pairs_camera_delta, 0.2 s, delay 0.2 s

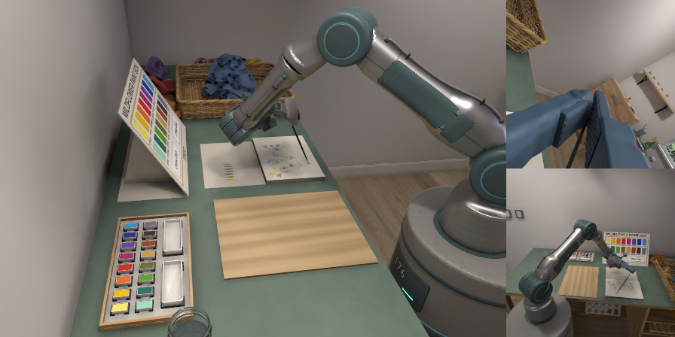R 99 -199 1217, 58 -36 73, 68 -29 -68, 1. Base. Camera 671, 4 -83 -55

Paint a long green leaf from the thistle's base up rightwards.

position x=+0 y=+1 z=+1 rotation rx=+0.1 ry=+0.0 rz=+0.0 grip=-1 | base forward=+0 left=+0 turn_left=+0.0
